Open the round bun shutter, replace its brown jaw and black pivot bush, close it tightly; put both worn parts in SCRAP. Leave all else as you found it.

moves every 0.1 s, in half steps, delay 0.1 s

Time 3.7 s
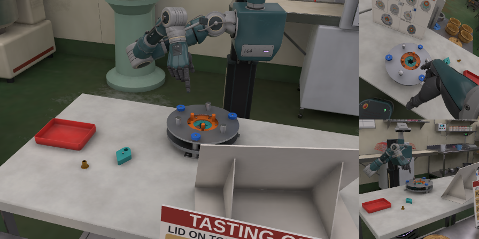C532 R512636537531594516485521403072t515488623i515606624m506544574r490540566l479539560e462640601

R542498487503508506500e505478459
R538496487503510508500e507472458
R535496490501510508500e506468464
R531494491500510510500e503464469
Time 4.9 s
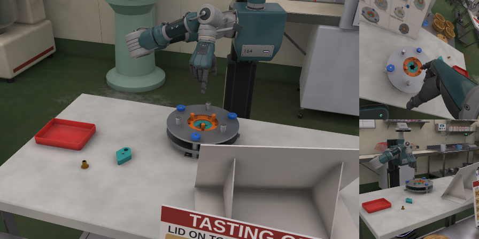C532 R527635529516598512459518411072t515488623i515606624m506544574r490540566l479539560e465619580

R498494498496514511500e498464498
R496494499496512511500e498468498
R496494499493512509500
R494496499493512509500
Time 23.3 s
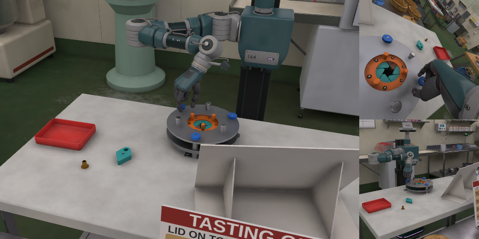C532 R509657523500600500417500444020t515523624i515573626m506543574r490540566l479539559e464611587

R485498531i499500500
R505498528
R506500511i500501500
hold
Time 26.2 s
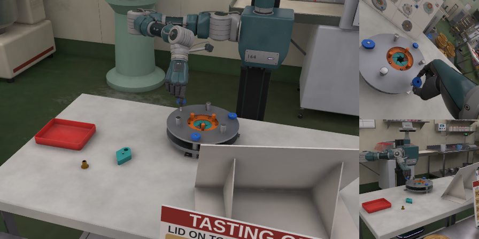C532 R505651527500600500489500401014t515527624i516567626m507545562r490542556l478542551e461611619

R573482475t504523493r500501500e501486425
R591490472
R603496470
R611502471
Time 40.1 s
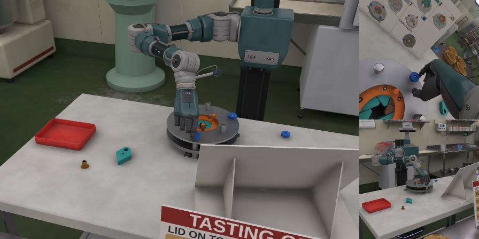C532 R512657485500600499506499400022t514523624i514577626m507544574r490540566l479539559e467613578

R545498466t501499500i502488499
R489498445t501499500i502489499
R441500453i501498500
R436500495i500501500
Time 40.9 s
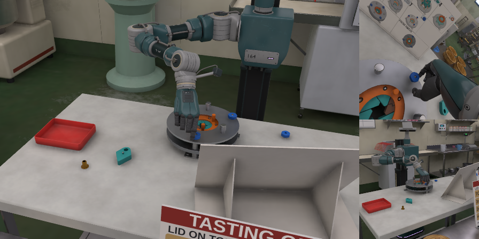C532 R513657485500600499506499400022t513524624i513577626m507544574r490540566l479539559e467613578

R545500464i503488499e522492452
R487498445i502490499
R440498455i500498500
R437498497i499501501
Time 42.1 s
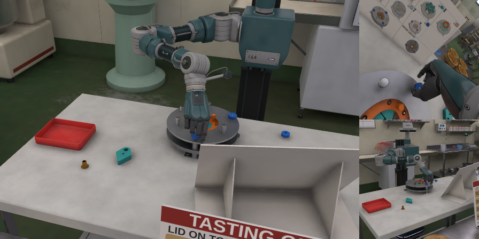C532 R518657478500600500507500400023t520518625i516570625m507544574r490540566l479539559e470613571

R460500539t491508500i500502501
R516500556t492511499
R565498548t498503499
R568496509
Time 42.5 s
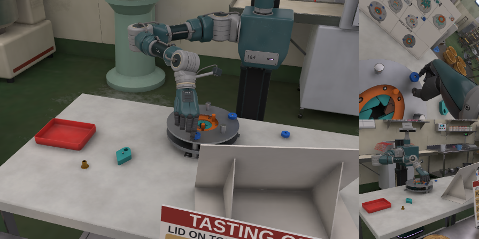C532 R512657484500600499506499400020t514523625i515573626m507544574r490540566l479539559e467613578

R543500464t501499500i502488499
R499498456i501490499
R473500486i500498500
R472498515
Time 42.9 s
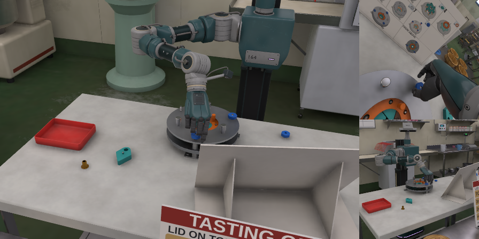C532 R520657480500600500507500400019t514523624i515571625m507544574r490540566l479539559e470613572

R482498515i500501500
hold
hold
hold
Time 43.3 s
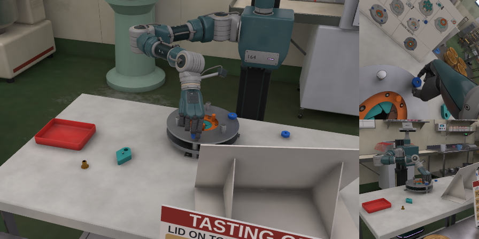C532 R515657481500600499507499400020t515522624i515571625m507544574r490540566l479539559e468613575

hold
R486500515
R480500526e487492529
R513500530
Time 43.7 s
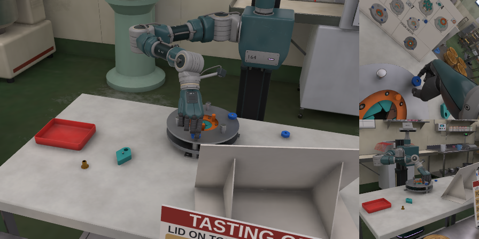C532 R514657483500600499507499400021t515522624i515573626m507544574r490540566l479539559e468613576

R554498521
R554500485i501490499
R518500450i502486499
R464500445i501495499
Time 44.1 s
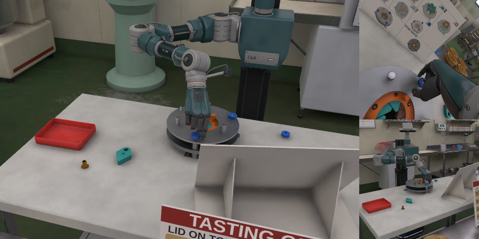C532 R520657482500600499507499400020t515523624i515572625m507544574r490540566l479539559e469612575

R434500473i500501500
R446500519
R484500551t491512499
R544498555t498505499e490492522
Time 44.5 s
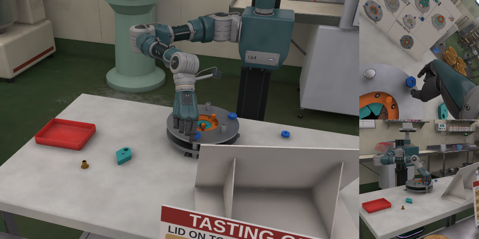C532 R511657479500600500506500400024t516518625i515571625m507544574r490540566l479539559e469613575

R572496532t500501500
R562498485t501499500i502494500
R520500452i503486499
R460498446i501495500
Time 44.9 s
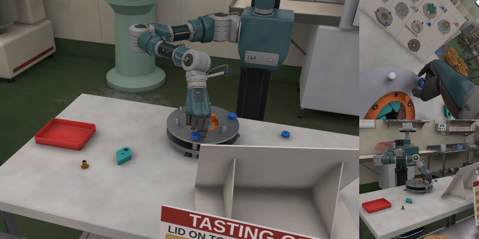C532 R520657482500600499507499400020t515523624i515573626m507544574r490540566l479539559e469612574

R432500471i500499500
R446498519i499501500
R484500551t491512499
R544500555
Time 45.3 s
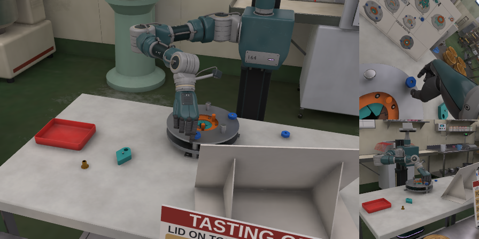C532 R511657481500600500506500400022t516520624i515571625m507544574r490540566l479539559e469613575

R572496532t500501500e504492489
R560500486
R517500455i502488499
R480500467i501497500
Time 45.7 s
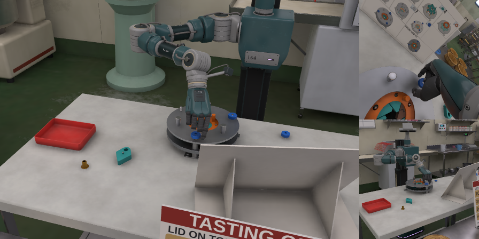C532 R520657484500600499507499400021t515523624i514574625m507544574r490540566l479539559e469612574

R470500503
R477498518i500501500
hold
hold
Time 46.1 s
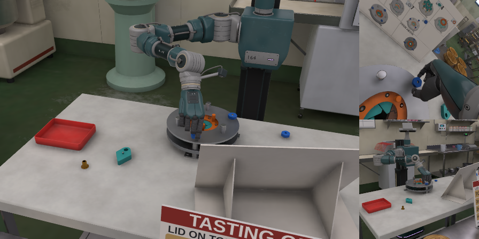C532 R515657482500600499507499400020t515522624i515571625m507544574r490540566l479539559e468613575

hold
hold
hold
R502498502500524500500t500499500i500501500
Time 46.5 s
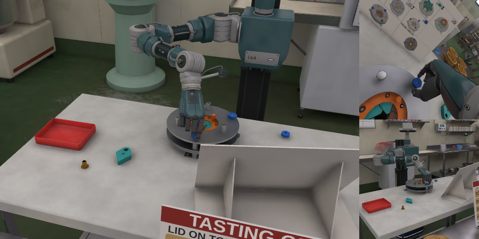C532 R516657481500600500507500400020t515522624i515571625m507544574r490540566l479539559e468613575

R502498502500548500500
R504498499500560502500
R504500499500558502500
R504500499500536500500
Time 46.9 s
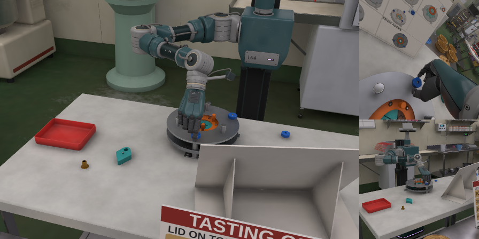C532 R515657481500600500474500403022t515521624i515572625m507544574r490540566l479539559e470612571

R502500502500514500500
R500498502
hold
Rt500503500i500498500
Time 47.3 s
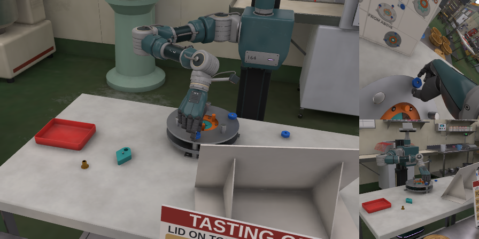C532 R515657481500600500464500407022t515521624i515572625m507544574r490540566l479539559e472613569

Rt500505500i500496500
hold
Rt500504500i500496500
hold
Rt501509498i501491498m500500498r500500498l500500498
Rt501515496i502485496m500500497r500500497l501500497
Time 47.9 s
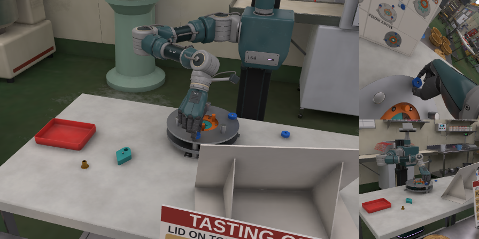C532 R516657481500600500464500407016t515525625i515569625m507544574r490540566l479539559e472612568

Rt501516496i502485496m500500497r500500497
R502498502t501517495i502483495m500500497r500500497l501501497
R502494502500494500500m500500497r500500497
R502490502500484500500m500500497r500500497l500500498e492490512
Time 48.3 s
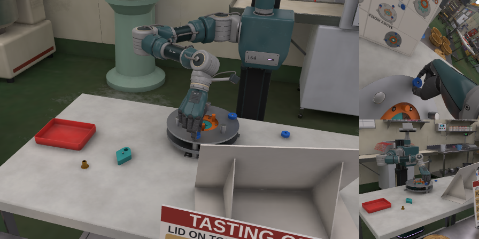C532 R516657481500600500464500407014t515527624i516568625m507544570r490540562l479539556e472612568

R500492502500452500500m500500497r500500497l500500498
R503496504500420500500e478494538
R501498504500408500500t501518495i502482495m500500497r500501497l500501498
R500494502498410498500t502521494i503479494m500500497
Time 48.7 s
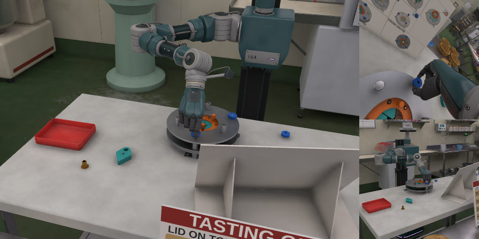C532 R516656481500600500487500401014t515527624i515568625m507544567r490540559l479540553e469611573

R500494502498420498500i503478493
R500490500498450498500m500501498r499501499l500501499
R502488502t501521493
R502482502500496500500
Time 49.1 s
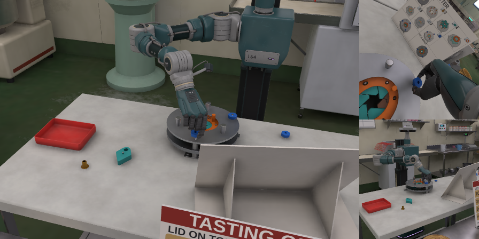C532 R515655481500600500547500411013t516527624i515568625m507544563r490541557l478541552e468612576

R502482502r500502499
R504488501
hold
R502498502
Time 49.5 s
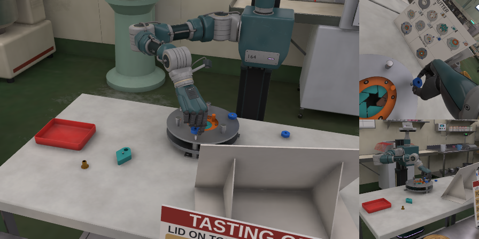C532 R515652482500600500548500412013t515528624i515568625m507545562r490543556l478542551e468612575

hold
R506494501
R519480503
R537468506e506480489
R558468506e509480482
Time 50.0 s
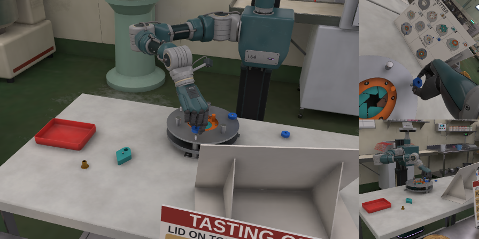C532 R516651481500600500548500412013t515528624i515568625m507545562r490543556l478542551e469611575

R577476509e515484471
R595490510498500502500e520490464
R609496510e525488457
R616510513
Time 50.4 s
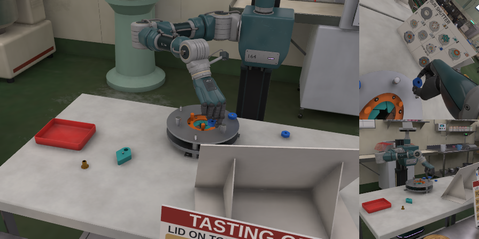C532 R531646483499600499548500412013t515528624i515568625m507545562r490543556l478542551e471607569

R614518513
R610534514t500521493i504477492
R604546513498498500500
R593562513e541524453
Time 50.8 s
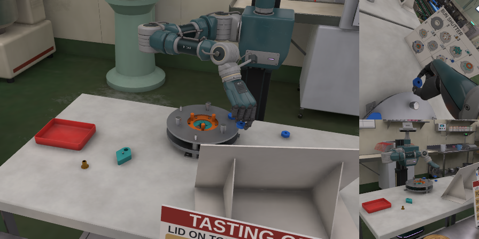C532 R554650485499600499548500412013t515528624i515568625m507545562r490543556l478542551e479607558

R579574511
R554580507
R531576505
R513560504
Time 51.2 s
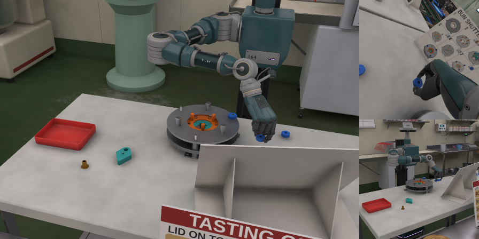C532 R570664486499600498548499413014t513527624i515567625m507545562r490543556l478542551e487614549

R505544503e504524499
R502530502498500500500e502512500
R502520502
R502510502t504521494i504478493
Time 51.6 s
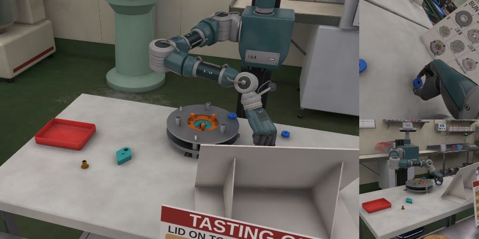C532 R571674486499600498548499413014t513527624i515567625m507545562r490543556l478542551e488619549

hold
hold
hold
hold
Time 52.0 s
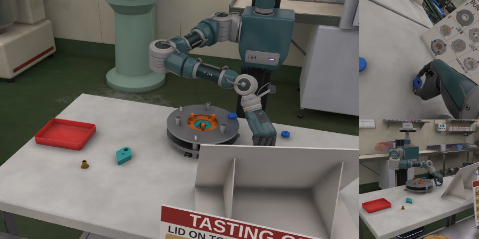C532 R571676486499600497548498412014t514527624i517567625m507545562r490543556l478542551e488620549

hold
R502502502
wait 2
R502500502t503516496i501485496
Rt501505499i500495499
Rt500499500i500501500
R502496502t500499500i500501500
R502488502t500498500i500501500
R502476500t500498500i500502500
R502462500500498500500t500493500i500506500m500499502r500499502l500499501
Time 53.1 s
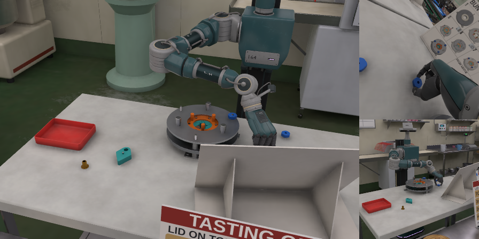C532 R571675486499600498548499413017t514525624i517569626m507545562r490543556l478542551e488619549

R503450504500494500500t501494500i499506500m500499506r500498504l500499503
R494436513500488500500i499503500r500497505
R482424525500480500500i499501500m499500506r500499506l501499505
R463424545502474500500i499500500m499500506r500500504
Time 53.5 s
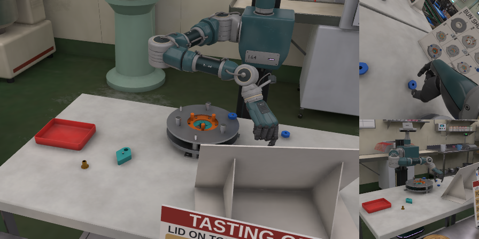C532 R571665487499600497552498415026t515519624i516575626m507544568r490541560l478540554e487614549

R448432564502472500500r500501503l500500503e442466567
R438448577502472500500m500500503r500500502l500500502e437474582
R437462582502472500500
R438486579504472499500r500499501
